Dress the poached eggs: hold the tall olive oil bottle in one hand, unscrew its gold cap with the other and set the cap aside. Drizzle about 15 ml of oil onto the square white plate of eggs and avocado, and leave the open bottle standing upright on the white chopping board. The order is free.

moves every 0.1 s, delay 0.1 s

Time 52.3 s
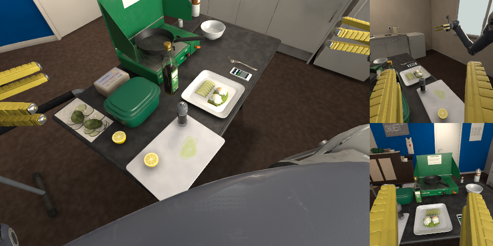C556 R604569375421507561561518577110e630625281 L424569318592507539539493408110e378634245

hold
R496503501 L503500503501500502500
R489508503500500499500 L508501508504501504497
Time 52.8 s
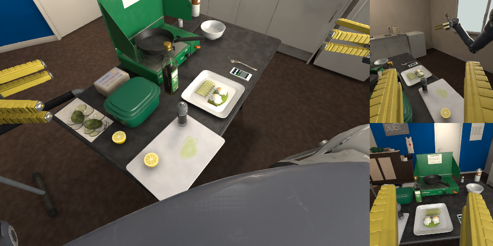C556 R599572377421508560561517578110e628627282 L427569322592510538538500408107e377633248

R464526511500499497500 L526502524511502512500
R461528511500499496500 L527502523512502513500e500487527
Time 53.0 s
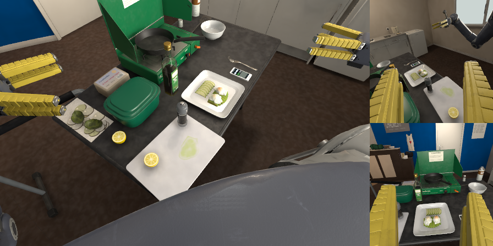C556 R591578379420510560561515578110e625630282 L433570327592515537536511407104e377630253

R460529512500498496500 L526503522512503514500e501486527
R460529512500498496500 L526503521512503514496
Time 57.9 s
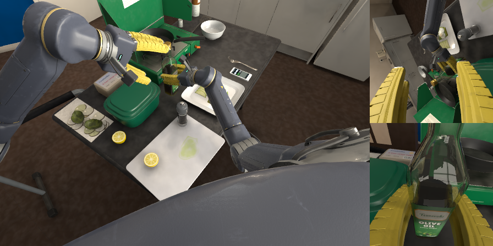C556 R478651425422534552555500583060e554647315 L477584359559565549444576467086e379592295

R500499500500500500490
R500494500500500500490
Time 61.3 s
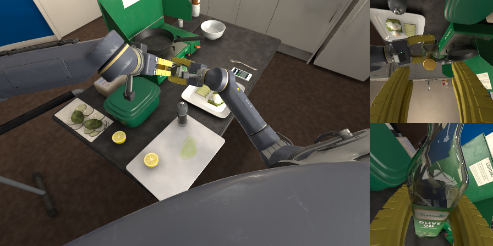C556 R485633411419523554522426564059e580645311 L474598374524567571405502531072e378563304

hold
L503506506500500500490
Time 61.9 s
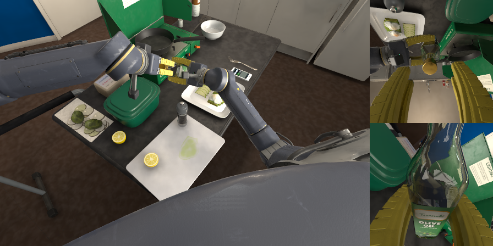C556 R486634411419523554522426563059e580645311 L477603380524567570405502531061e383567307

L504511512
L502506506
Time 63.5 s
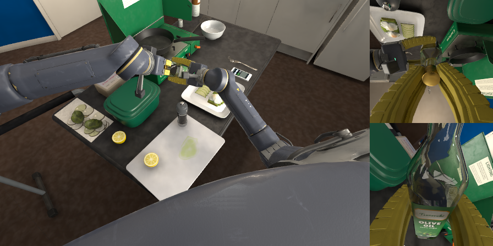C556 R485634412419523555522426564059e580645311 L478608384524567570405503530018e385570307

L500500501494482481500e503515498
L500500501491475474500e502511498
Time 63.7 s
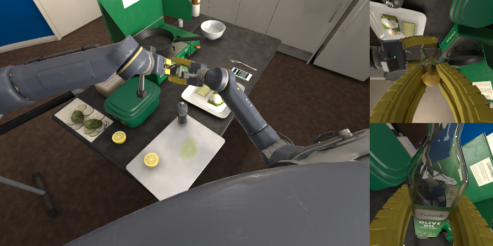C556 R485634411419524554520426564059e581644312 L478607384524567570403513520018e386573307

L500500500489468467500e501504499
L500500500488464463500e500501500
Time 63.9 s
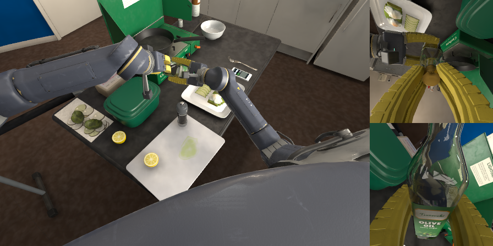C556 R486634412419524554521426564059e580644312 L478607384524567570406534499018e386574307

L500500500487464462500e500501500
L500500500487464462500e500500500
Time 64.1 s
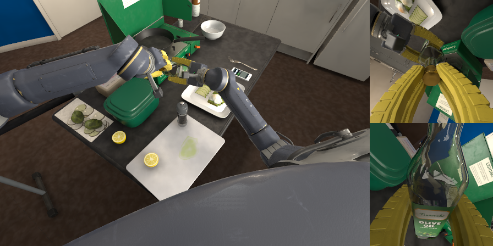C556 R486634412419523554522426564059e580645311 L478607384524567570424558471018e386574307

L500500500487463462500e500500500
L500500500487463462500e500500500
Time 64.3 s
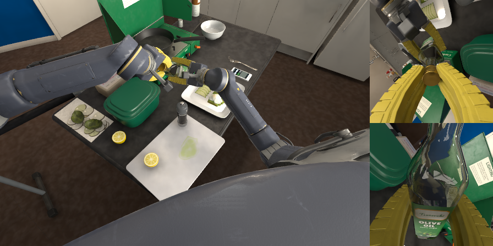C556 R486634412419523554522426564059e580645311 L478607384524567570454571447018e386574307

L500500500487464462500e500500500
L500500500487464462500e500500500
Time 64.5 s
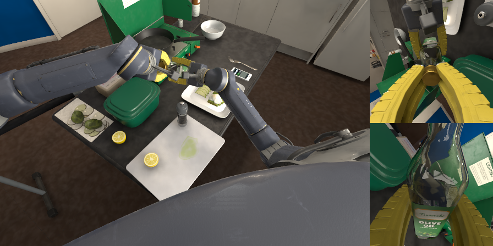C556 R486634412419523554522426564059e580645311 L478607384524567570492573432018e386574307

L500500500487463462500e500501500
L500500500487463462500e501501500
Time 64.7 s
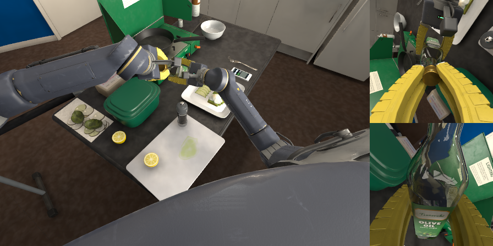C556 R486634412419523554522426564059e580645311 L478607384524568570531563429018e386574307

L500500500487463463500e500500500
L500500501487463462500e500500500
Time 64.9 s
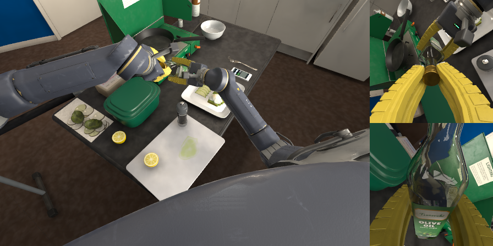C556 R486634412419523554522426564059e580645311 L478607384524568570565542437018e386574307

L500500501488463462500e500500500
L499500500487463462500e500500500
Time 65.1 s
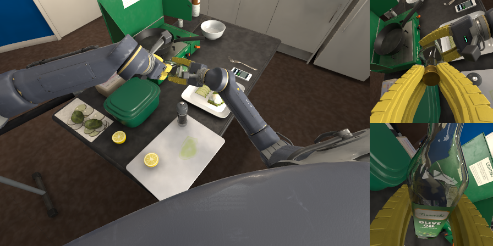C556 R486634412419523554522426564059e580645311 L478607384524567570588514455018e386574307

L500500500487464463500e500500500
L500500500487463463500e501499501
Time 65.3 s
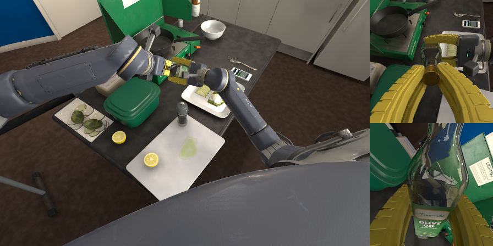C556 R485634412419523554522426564059e580645311 L478607384524567570597484481018e386574306

L500500500487463463500e501499501
L500500500487463462500e500499500
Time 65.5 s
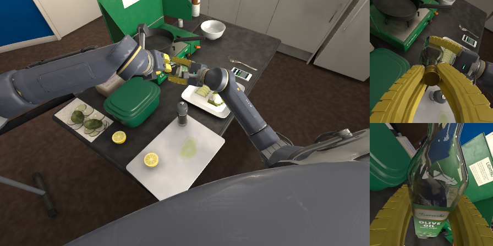C556 R485634412419523554522426564059e580645311 L478607383524567570590457510018e386574307

L500500500487463462500e500499500
L500500500487463462500e500499500
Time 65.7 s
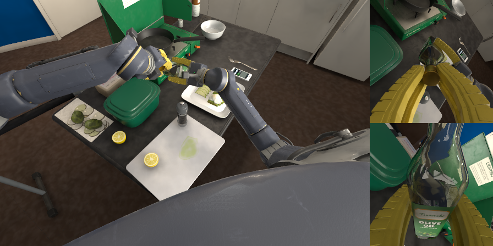C556 R486634412419523554522426564059e580645311 L478607383524567570568437538018e386574306

L500500500487464462500e500499500
L500500500487465464500e500499500
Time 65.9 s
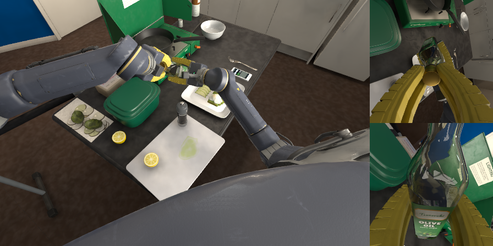C556 R486634412419523554522426564059e580645311 L478607383524567570534426559018e385574306

L500500500489471470500e501499501
L500500500492478477500e500499500
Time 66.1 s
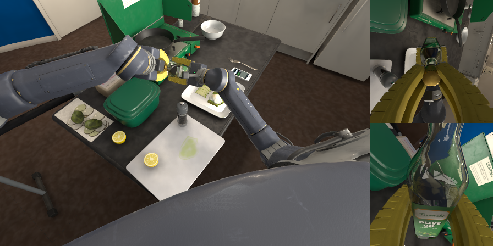C556 R486634411419523554522426563059e580645311 L478607383524567570499428570018e386574307

R500498500 L499497497496488488500e498498499
L498495495499496496500e497496499
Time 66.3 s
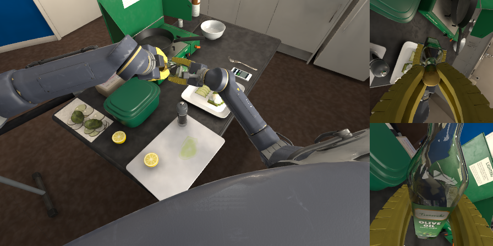C556 R486634411419523554522426563059e580645311 L478607383524567570479433571018e385574306

L499496496
hold
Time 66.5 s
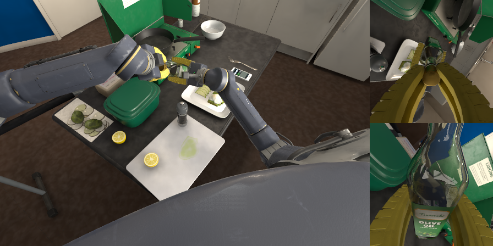C556 R485633412419523554522426563059e580645311 L478606382524567570477434571018e384573306

hold
L498493493499500501500
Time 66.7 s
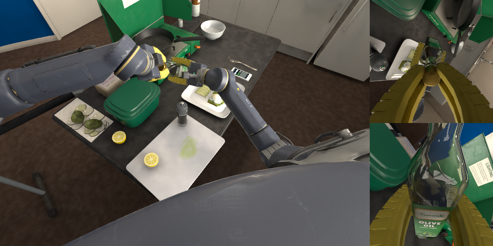C556 R485633412419523554522426563059e580645311 L478606382524567570477434571018e384573306

L495487485498501502500
L494488475494503504500
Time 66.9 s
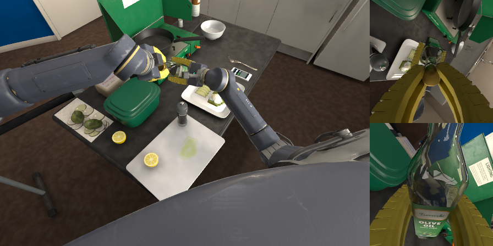C556 R485633412419523554522426563059e580645311 L477604380523568570477434572018e383570306

R501499500 L494493470491504506500
R508501502502502499500 L497504471488505508500
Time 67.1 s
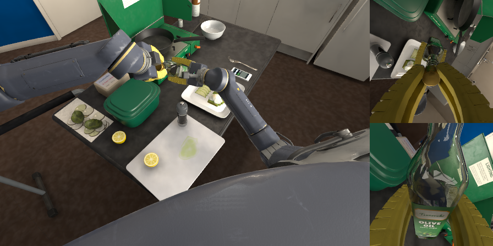C556 R486633412419523554522426563059e580645311 L476601374523572566481437575018e381565306

R517503506503504498500 L501515474486506509500
R529505510504507497500 L503522476485507510500
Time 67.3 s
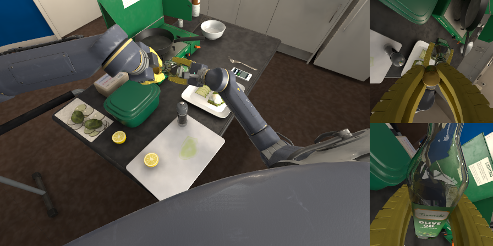C556 R488634412420523556522425562059e582645310 L475603368521579558488443581018e382562307

R538507513505509496500 L502526477485507510500e510488508
R544509515506510495500 L501530476485507509500
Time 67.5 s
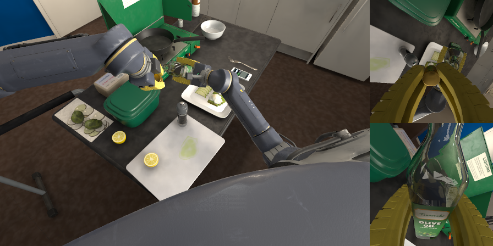C556 R495636415424523561524422558059e585645307 L476608363517586548497451587018e384559308

R547509516506511495500 L502534476485507508500
R547509516506512495500 L501539476485507508500
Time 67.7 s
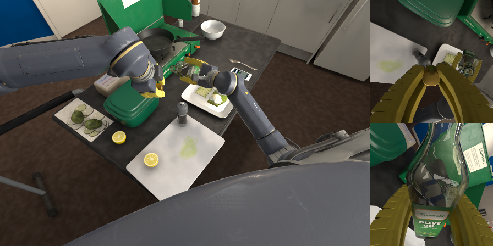C556 R505638418430523568525419553059e588645304 L476615358514592538504461592018e386560310

R547509516506512495500e505504485 L501542477486507508500
R547510517506511495500e503504487 L501546480487507507500
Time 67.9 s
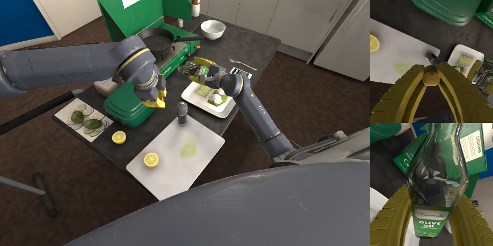C556 R515640422437522575527416547059e590646301 L476624353510596527511472595018e389562311

R548510516506511495500e503503489 L501548483488506506500
R547509516506512495500e503503490 L501550488489505505500
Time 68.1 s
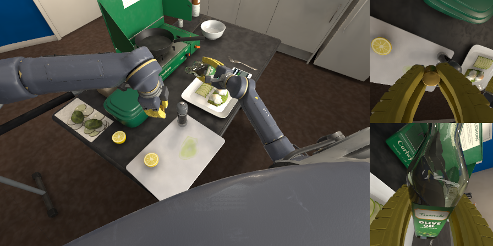C556 R525643426444521580527413541059e591647299 L477634348506598517517482597018e392567312

R547509516507512495500e501502492 L500550492491504504500
R547510517507511495500e500502494 L500551496493504503500
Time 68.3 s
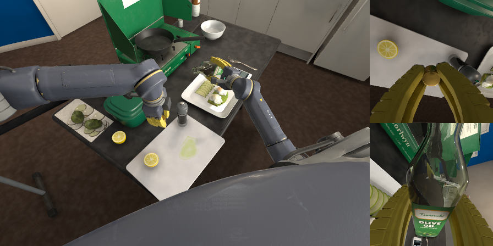C556 R536645429452519586528410535059e591647297 L477645346503600508521491597018e396573312

R548510516506511494500e499502496 L500551498495503502500
R548509516506512495500e498501498 L500549499496502501500
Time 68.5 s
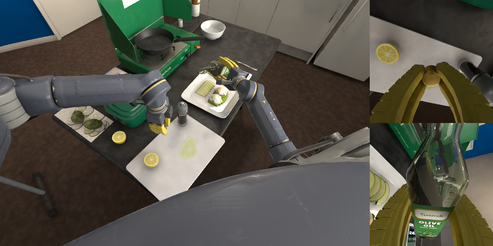C556 R546647433460516590527408528059e592647296 L477657346501600503524497597018e399579312

R547509516506512495500 L500545500498501501500
R542508514505510495500 L500535500
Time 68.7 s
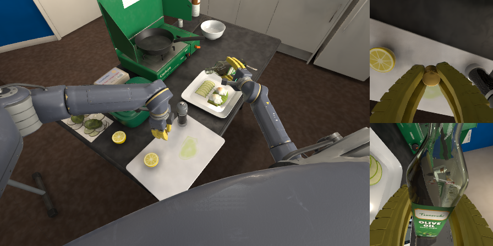C556 R557650436469513594526406521059e592647296 L477667345500600500525500597018e402585311

R536507512504509496500 L500525500
R525504508503507497500 L499517500
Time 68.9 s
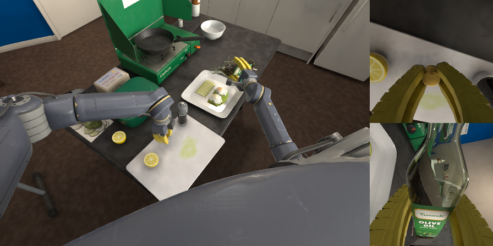C556 R565652439476511596524404516059e592647297 L477674346500600500526500597018e403589310

R515502505502504498500 L500513499500501500500
R507499503 L500506500
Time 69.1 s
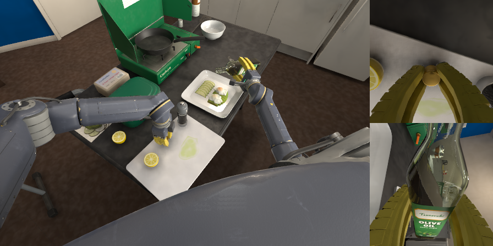C556 R570653441480509598523404514059e591647297 L477678345500600500526500597018e403591310

L500502500500500500500
hold
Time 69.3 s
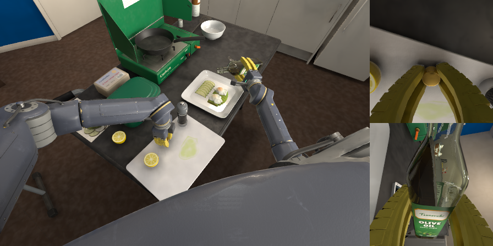C556 R571653441481509598523404513059e592646298 L477679346500600500526500596018e403591310

R499499500501500499500
hold
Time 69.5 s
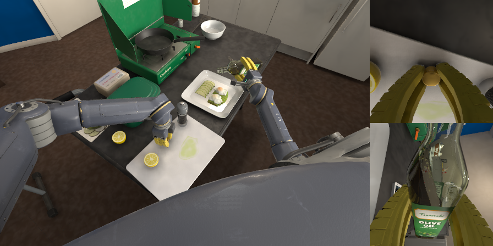C556 R571653441481509598523404513059e592647298 L477679346500600500526500596018e404591310

hold
L500500500
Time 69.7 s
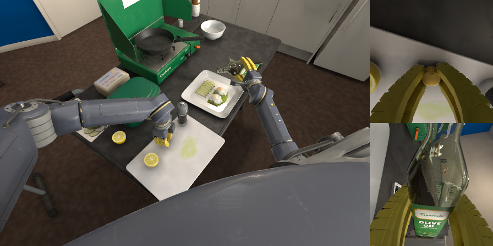C556 R571653441481508598523403513059e592647298 L477679346500600500526500596018e404591310

hold
hold
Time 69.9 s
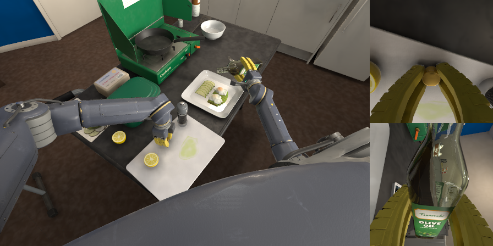C556 R571653441481508598523403513059e592647298 L477679346500600500526500596018e404591310

hold
L500500500500500500524
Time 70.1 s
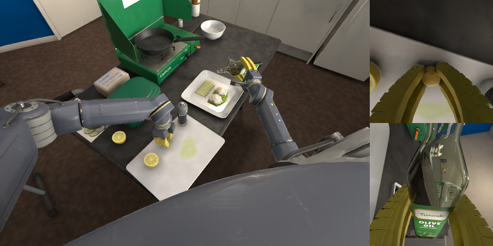C556 R571653441481508598523403513059e592647298 L477679346500600500526500596018e404591310

hold
hold
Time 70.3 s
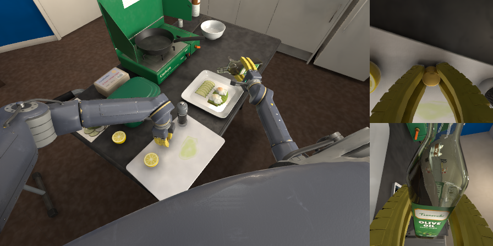C556 R571653441481508598523403513059e592647298 L477679346500600500526500596018e404591310

hold
hold
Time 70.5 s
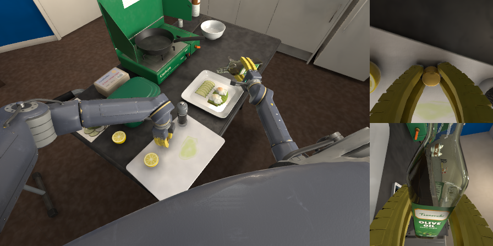C556 R571653441481508598523403513059e592647298 L477679346500600500526500596035e404591310

hold
hold
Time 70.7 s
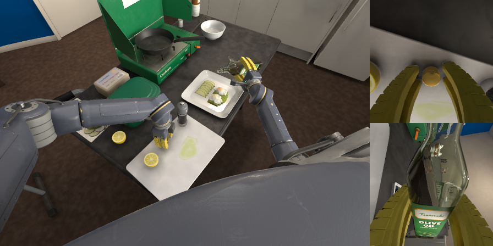C556 R571653441481508598523403513059e592647298 L477679346500600500526500596040e404591310

L500495500
L500486500501500499512
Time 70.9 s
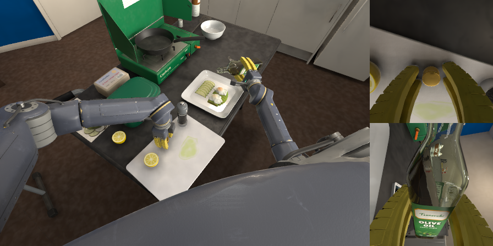C556 R571653441481508598523403513059e592647298 L477679345500600500526500596040e403591310

L499474500502500497500
R500498499 L499462499504500495526
